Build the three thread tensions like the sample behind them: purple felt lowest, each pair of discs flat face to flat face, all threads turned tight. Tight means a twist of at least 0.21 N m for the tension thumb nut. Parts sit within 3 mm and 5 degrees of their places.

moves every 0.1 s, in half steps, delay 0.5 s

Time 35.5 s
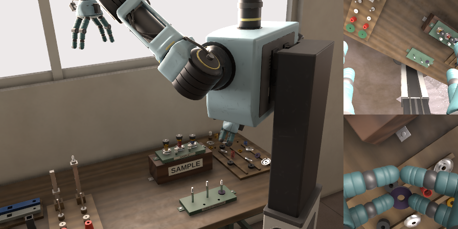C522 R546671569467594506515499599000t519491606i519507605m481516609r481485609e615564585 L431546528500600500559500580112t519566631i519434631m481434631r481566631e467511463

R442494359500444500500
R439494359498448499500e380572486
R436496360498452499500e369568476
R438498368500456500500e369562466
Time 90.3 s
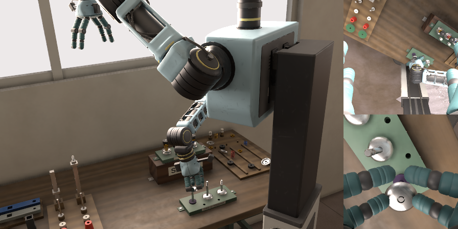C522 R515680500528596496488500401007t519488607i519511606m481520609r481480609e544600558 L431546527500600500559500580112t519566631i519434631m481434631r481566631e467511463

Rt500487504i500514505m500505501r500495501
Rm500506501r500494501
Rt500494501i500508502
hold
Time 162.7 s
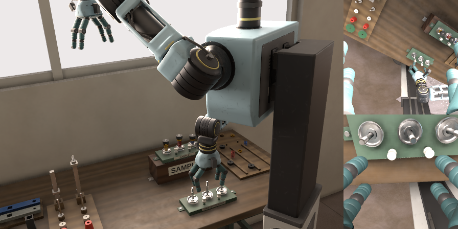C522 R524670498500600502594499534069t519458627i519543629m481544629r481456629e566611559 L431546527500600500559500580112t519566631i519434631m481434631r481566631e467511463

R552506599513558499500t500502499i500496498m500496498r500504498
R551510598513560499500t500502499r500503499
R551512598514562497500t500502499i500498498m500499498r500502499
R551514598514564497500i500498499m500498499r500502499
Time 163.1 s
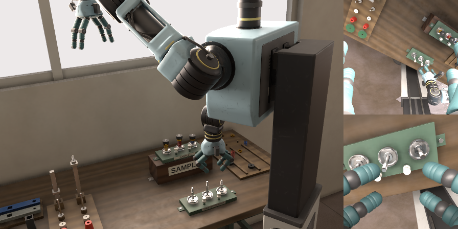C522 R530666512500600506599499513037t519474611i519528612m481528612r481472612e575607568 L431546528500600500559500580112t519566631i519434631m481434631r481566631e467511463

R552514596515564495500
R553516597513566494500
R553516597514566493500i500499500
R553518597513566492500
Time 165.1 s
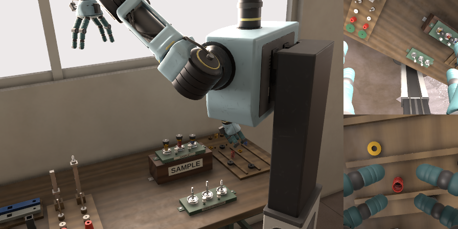C522 R565679582533594509528500404028t519478609i519522609m481522609r481478609e608581583 L431546528500600500559500580112t519566631i519434631m481434631r481566631e467511463

hold
R499498497
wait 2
R499512497500498500500
R499528497500496500500
R499546497500494500500
R499554497502492501500
R501550498
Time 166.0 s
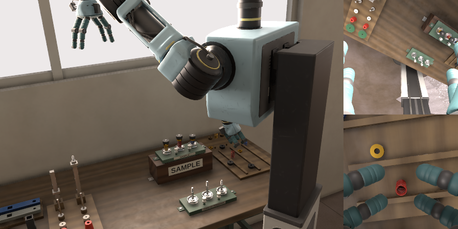C522 R566680583533594509528500404028t519478609i519522609m481522609r481478609e608581583 L431546528500600500559500580112t519566631i519434631m481434631r481566631e467511463

R501540498
R501524498500500500500
R499512497500502500500t500506500i500494500m500494500r500506500
R499504497500504500500t500502499i500498499m500498499r500501499
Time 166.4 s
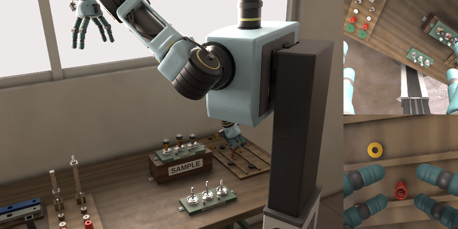C522 R565684583533594510529500404028t519478609i519522609m481522609r481478609e607584582 L431546528500600500559500580112t519566631i519434631m481434631r481566631e467511463

R499500497t500503498i500496498m500495498r500504498
R501498498500504500500t500505500i500495500m500495500r500505500
R502498497500504500500t500504501r500504501
R502498497501504498500t500504501i500496501m500496501r500504501
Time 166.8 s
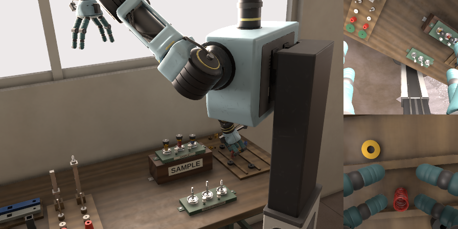C522 R565691583532594511531500405027t519478609i519522609m481522609r481478609e605588580 L431546528500600500559500580112t519566631i519434631m481434631r481566631e467511463

R501496496503504499500t500504500i500496500m500496500r500504500
R499488497t500501499i500499499m500499499r500501499
R499476497500502500500t500502498i500497497m500497497r500504497
R501458498t500502497i500496496m500494495r500506495
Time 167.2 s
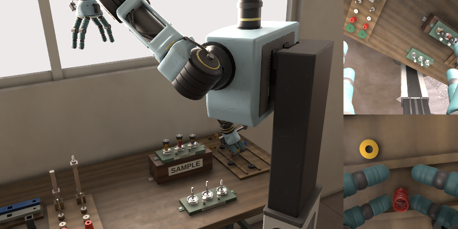C522 R565691583533594510530500404017t519483609i519517608m481516608r481483608e604588580 L431546528500600500559500580112t519566631i519434631m481434631r481566631e467511463

R499444497t500502498i500496497m500494496r500506496
R501442498t500503499i500496498m500494497r500506497
R499452497t500502500m500494497
R501468498t500501500
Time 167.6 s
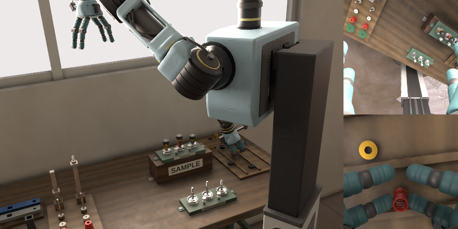C522 R565690583533594510528501404010t519487609i519513609m481514609r481485609e605588580 L431546528500600500559500580112t519566631i519434631m481434631r481566631e467511463

Ri500499500
hold
hold
hold
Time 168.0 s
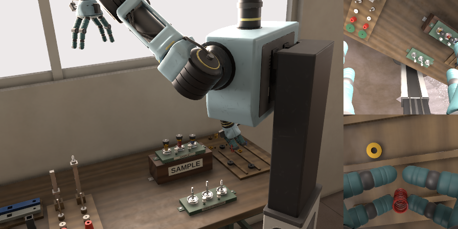C522 R565682583533594510527500404003t519490606i519509605m481513608r481486608e607584582 L431546528500600500559500580112t519566631i519434631m481434631r481566631e467511463

R498484492
R494468484
R480452458
R467444430502498501500
R453450400502496501500
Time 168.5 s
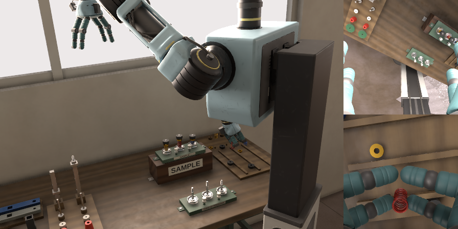C522 R565680583533594509527500404001t519490606i519508605m481513608r481486608e608582583 L431546528500600500559500580112t519566631i519434631m481434631r481566631e467511463

R442458381501494498500
R435470369501494498500
R434478363501492498500
R433484362502492501500
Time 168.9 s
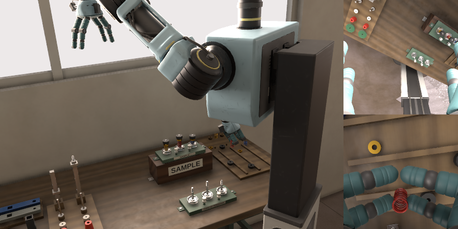C522 R564675580533594509527500404001t519490606i519508605m481513608r481486608e608580583 L431546528500600500559500580112t519566631i519434631m481434631r481566631e467511463

R434488361502492501500
R432490360502492501500
R432490360501490498500
R434490361
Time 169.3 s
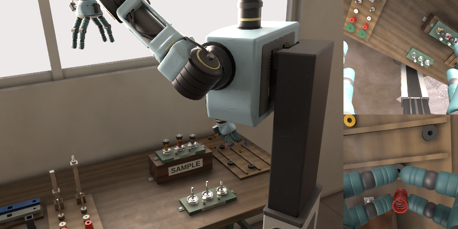C522 R555669562533594511530501405001t519490606i519508605m481513608r481486608e604587582 L431546528500600500559500580112t519566631i519434631m481434631r481566631e467511463

R433492362500492500500e385550431
R437496367500494500500e375528442
R442500378502494501500e370506453
R454506405e391494466
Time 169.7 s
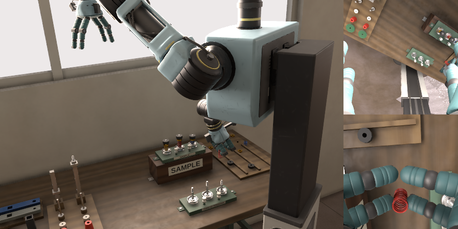C522 R544667541532594514534502406001t519490606i519508605m481513608r481486608e592600575 L431546528500600500559500580112t519566631i519434631m481434631r481566631e467511463

R469510434e418488479
R484510463
R494506484497500501500
hold
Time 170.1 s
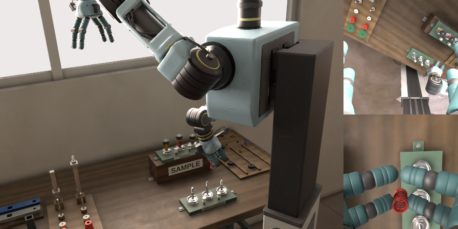C522 R534667520533593515538502408001t519490606i519508605m481513608r481486608e575610564 L431546528500600500559500580112t519566631i519434631m481434631r481566631e467511463

hold
R503500499
hold
hold
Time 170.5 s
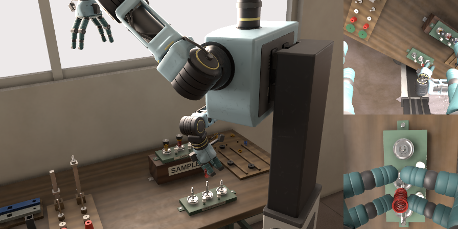C522 R529668510532593517539503408001t519490606i519508605m481513608r481486608e560609559 L431547527500600500559500580112t519566631i519434631m481434631r481566631e467511463

hold
hold
R503500499
hold
hold
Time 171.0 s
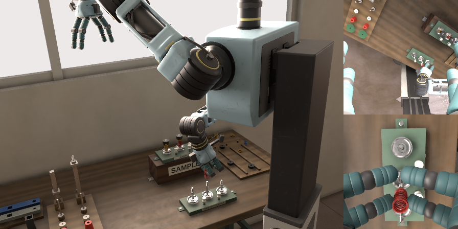C522 R529668509532593516539502408001t519490606i519508605m481513608r481486608e559609559 L431546527500600500559500580112t519566631i519434631m481434631r481566631e467511463

R503512499
R503522499
R503528499
R503528499
R502534501
R500546500
R500558500
R501564498
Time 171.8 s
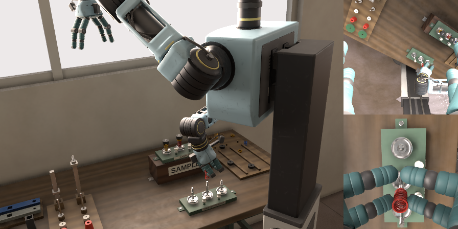C522 R529670509532593516539502408001t519490606i519508605m481513608r481486608e559609559 L431546527500600500559500580112t519566631i519434631m481434631r481566631e467511463

R503558499
R503546499i500501501
R503530499t500497501i500504502m500498498r500503498
Rt500492502i500509503m500504500r500497500
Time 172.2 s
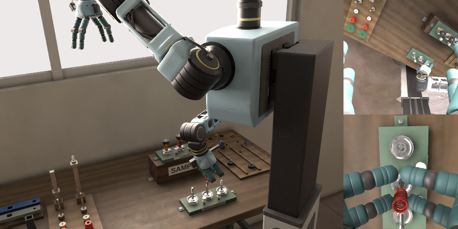C522 R529675510532593516539502408001t519490606i519508605m481513608r481486608e560610558 L431546527500600500559500580112t519566631i519434631m481434631r481566631e467511463

Rt500489503i500513504m500508501r500493501
R501500498t500491502m500508501r500493501
hold
Ri500503500
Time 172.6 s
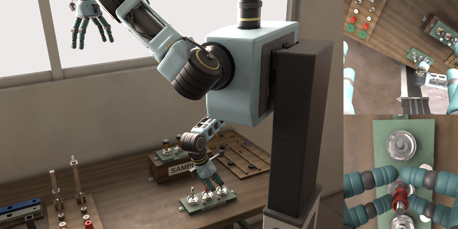C522 R529684510533593516539502408001t519490606i519508605m481513608r481486608e560611555 L431546527500600500559500580112t519566631i519434631m481434631r481566631e467511463

Rm500501500r500499500
hold
hold
R502482501
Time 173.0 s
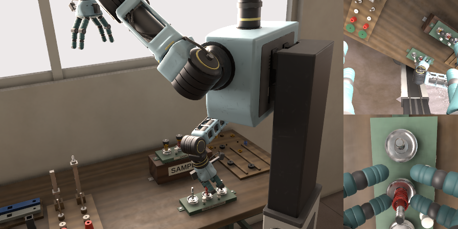C522 R529686509532593516539502408022t519480609i519518609m481519609r481481609e560611555 L431546527500600500559500580112t519566631i519434631m481434631r481566631e467511463

R503462502
R512436518500504500500
R524418537500512500500
R543418566500534500500
R557428592500558500500
R567450609498578499500
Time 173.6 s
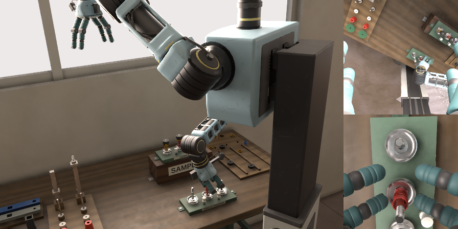C522 R529686509532593516539502408026t519479609i519521609m481522609r481479609e560611555 L431546527500600500559500580112t519566631i519434631m481434631r481566631e467511463

R567466613499590497500
R561480612501594498500
R553488609501596498500
R544496603501596498500
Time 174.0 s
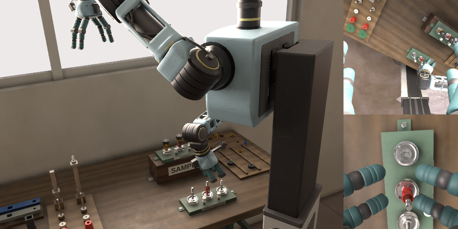C522 R531675514532594513534502406026t519479609i519521609m481522609r481479609e564609562 L431546527500600500559500580112t519566631i519434631m481434631r481566631e467511463

R537500601500596500500
R531502599500596500500
R523502599502596501500
R519504599502596501500
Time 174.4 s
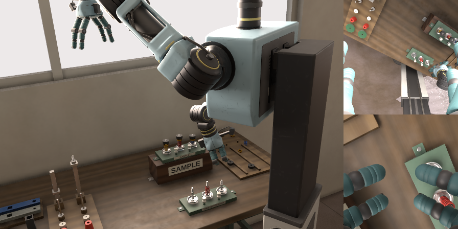C522 R541668530535594497491500400026t519478609i519521609m481522609r481479609e583601575 L431546528500600500559500580112t519566631i519434631m481434631r481566631e467511463

R514504598502596501500
R511506600502596501500
R507504603502596501500
R500506605502596501500
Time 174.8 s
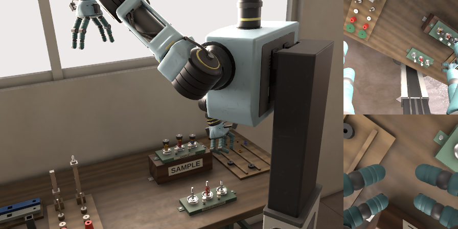C522 R547668546529593480443500418026t519478609i519521609m481522609r481479609e599591581 L431546528500600500559500580112t519566631i519434631m481434631r481566631e467511463

R498506609500596500500
R494506611502596501500
R492506614502596501500
R490508620502596501500
